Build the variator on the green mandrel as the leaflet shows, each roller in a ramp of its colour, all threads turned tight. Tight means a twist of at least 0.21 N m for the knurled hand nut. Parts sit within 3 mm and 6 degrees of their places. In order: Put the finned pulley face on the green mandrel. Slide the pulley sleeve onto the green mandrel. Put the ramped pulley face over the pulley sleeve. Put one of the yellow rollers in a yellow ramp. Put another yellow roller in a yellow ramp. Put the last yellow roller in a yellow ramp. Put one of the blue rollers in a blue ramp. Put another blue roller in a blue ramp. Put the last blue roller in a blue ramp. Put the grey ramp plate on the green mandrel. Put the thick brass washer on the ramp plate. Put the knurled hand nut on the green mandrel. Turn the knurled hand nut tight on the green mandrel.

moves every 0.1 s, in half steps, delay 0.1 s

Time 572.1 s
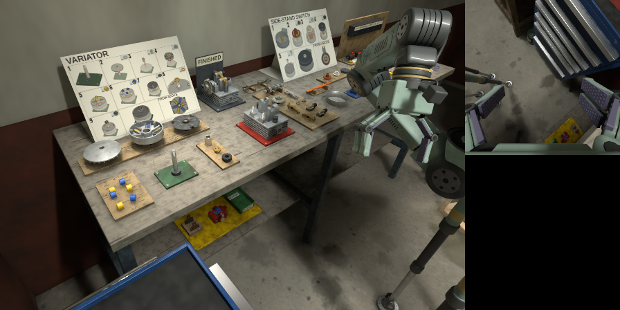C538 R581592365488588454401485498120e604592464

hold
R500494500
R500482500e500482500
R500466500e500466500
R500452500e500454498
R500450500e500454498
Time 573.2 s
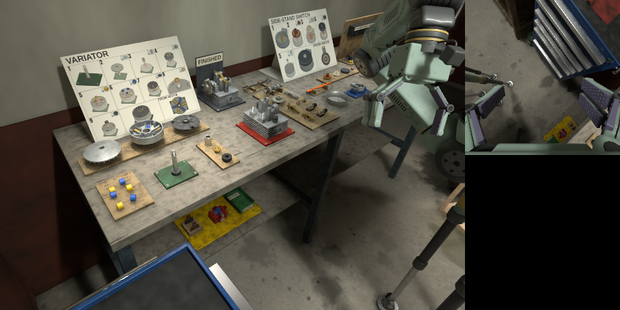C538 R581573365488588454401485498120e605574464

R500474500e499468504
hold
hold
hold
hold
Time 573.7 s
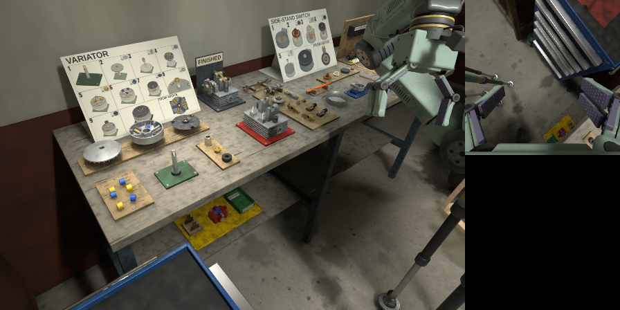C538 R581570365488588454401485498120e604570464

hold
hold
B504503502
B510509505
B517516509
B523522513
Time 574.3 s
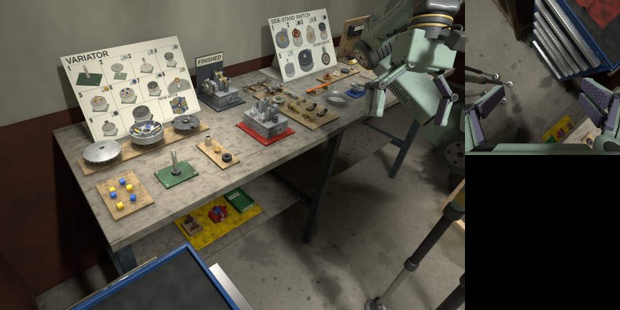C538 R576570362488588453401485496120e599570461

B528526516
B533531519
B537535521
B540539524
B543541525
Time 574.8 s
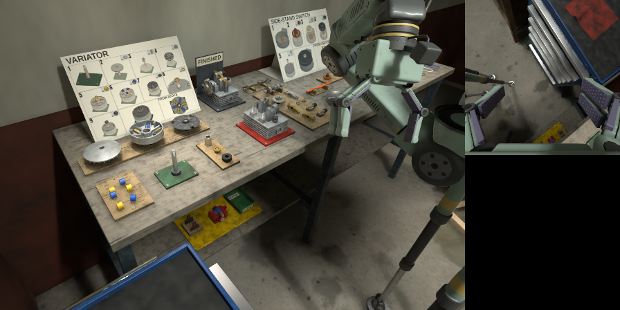C538 R554570344492588453402485489120e569570446

B545543526
B546544526
B546544526
B545543526
B542541525
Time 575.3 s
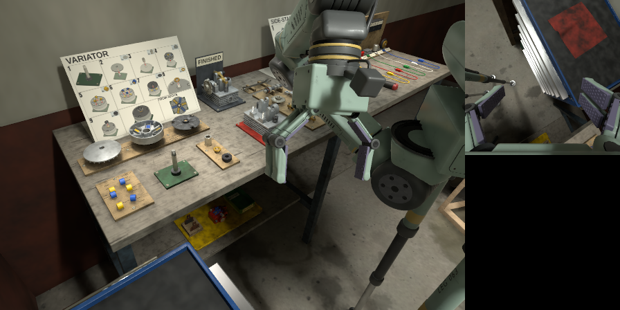C538 R526570319497588452403485480120e531570421

B539538523
B537535521
B533530518
B527525516
B521520512
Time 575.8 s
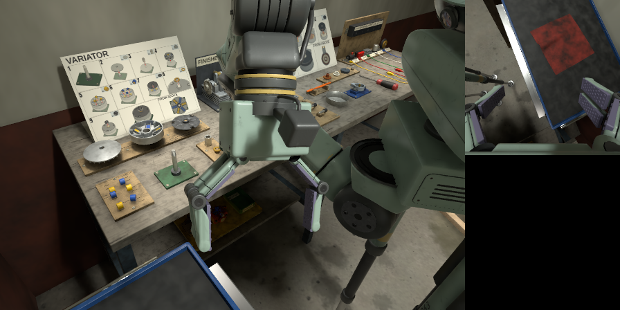C538 R506570298500588452405486473120e504570400

B515515509
B509509505
hold
hold
hold
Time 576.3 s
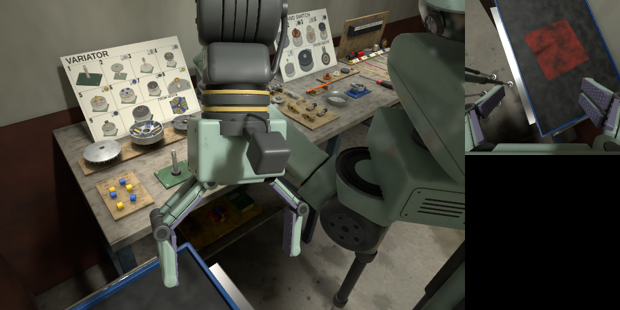C538 R502570293501588452405485471120e498570395

hold
hold
hold
hold
R494502501500504500500
R476504507500514498500
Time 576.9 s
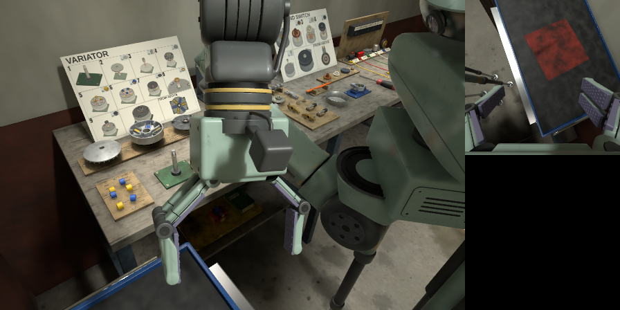C538 R502570293501588452405485472120e499570395

R448508516501530496500
R414514530500550492500
R386522549500568490500
R360530578498584489500e551502551
R347536610498596491500e560504557
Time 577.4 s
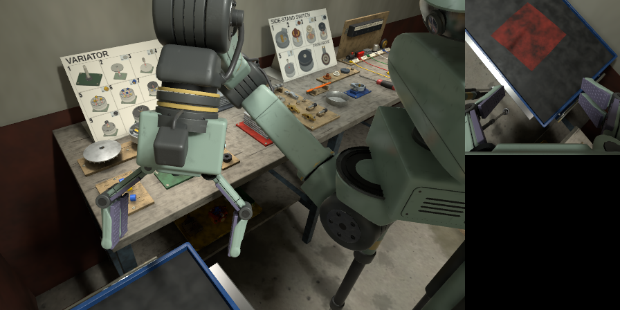C538 R478575303484588456402493521120e507569404

R342544648498606491500e572504559
R349548682497612493500
R364554719497618495500
R390556745496618499500
R426554754500612502500
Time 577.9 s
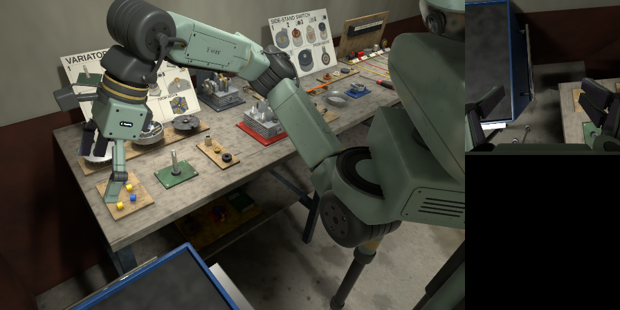C538 R441588353458589483465501594120e528570418

R459552755501606504500
R490546745503596507500
R511538710503580507500
R524532676505566505500
R525522628505546505500
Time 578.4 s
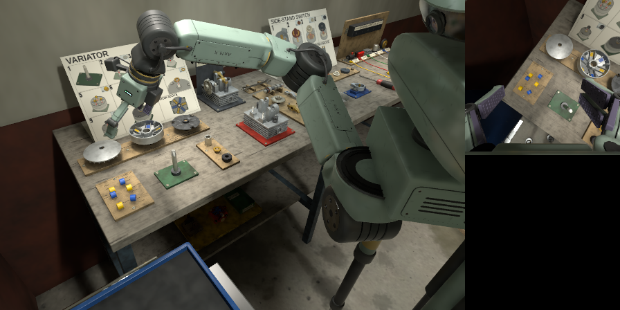C538 R439600411456588520542501591120e548571425

R520514582504530503500
R511506537502514502500
R502500509502504500500
R500500498
hold
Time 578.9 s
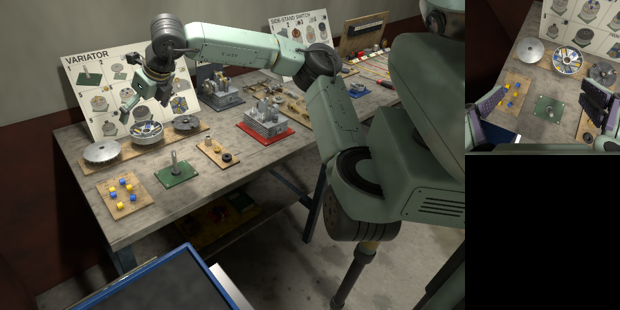C538 R441601422458587527554500584120e552571425

hold
hold
R476512507e474524507
R450528514e449538508
R424544521e434534501
R413550525502500502500e430528494
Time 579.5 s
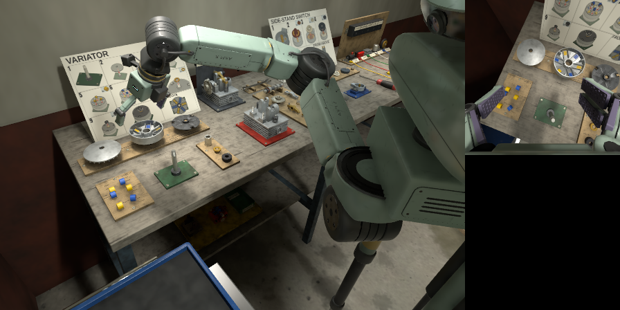C538 R435605424458587527554500584120e543576426

R409550527e426534491
R407552526504500503500e424532485
R405554528
R409552527
R422558523
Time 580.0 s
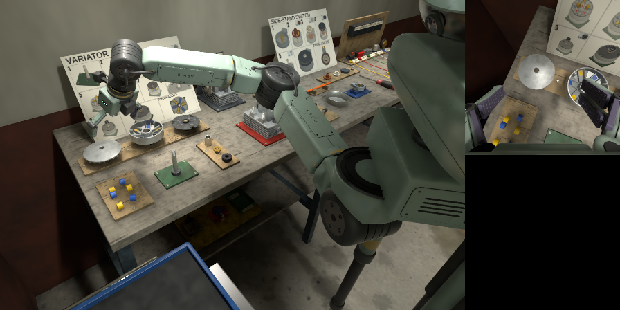C538 R411619431458586528554499584120e523585421

R440560516501500504500
R465552511
R485540505
R496522501
hold
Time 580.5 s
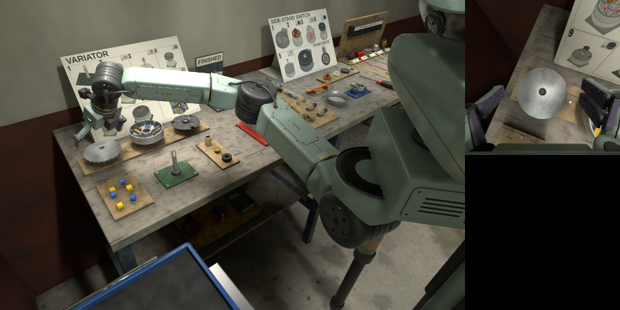C538 R400632434457586528554500584120e516591419

hold
hold
hold
R502520500
R502540500
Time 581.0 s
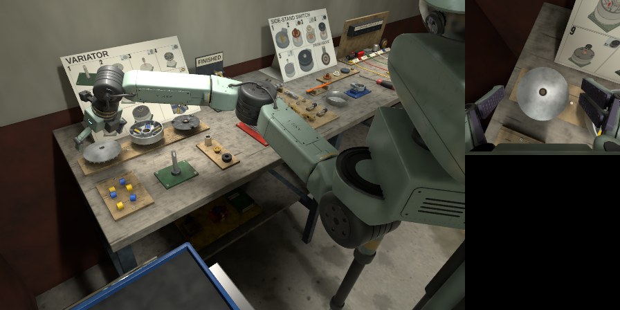C538 R400634434456585528554500584120e516592420

R502548502
R500540500
R500532500
R500524500
R502514502
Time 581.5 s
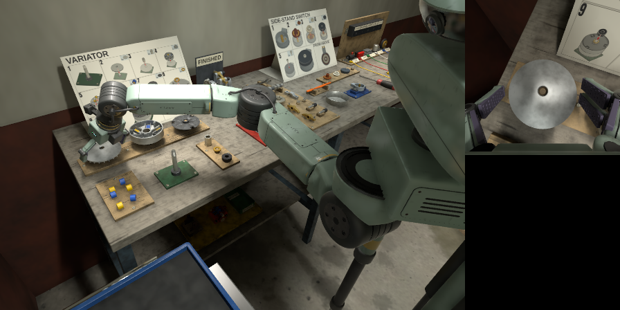C538 R400644434456585528554500584120e517597421

hold
R500500500
R498500498500500500482
hold
R500500500
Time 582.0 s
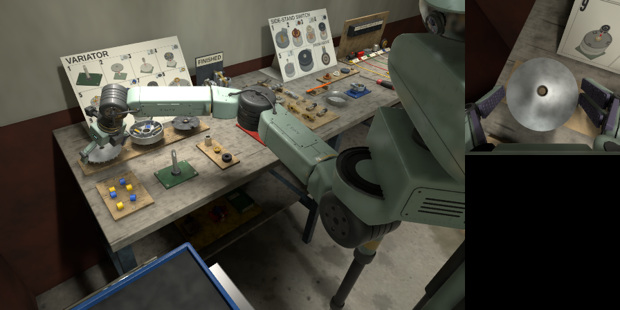C538 R400644434456585528554500584115e517597421

hold
hold
hold
hold
hold
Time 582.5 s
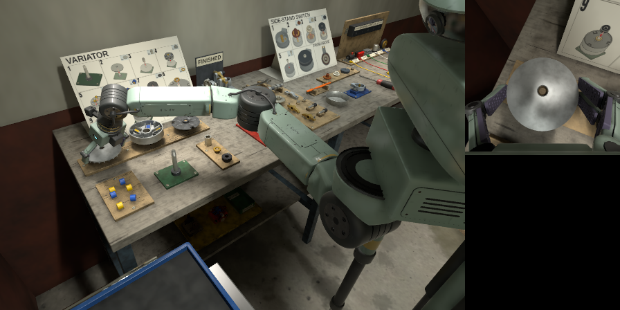C538 R400644434456585528554500584112e517597421

hold
hold
R500480500
R502454500
R513426496
R530414492
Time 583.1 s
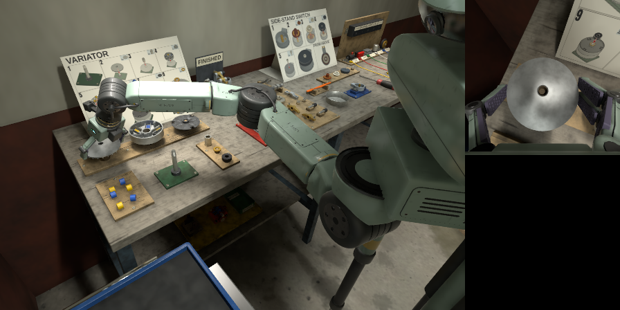C538 R401636434456585528554500584112e518593421

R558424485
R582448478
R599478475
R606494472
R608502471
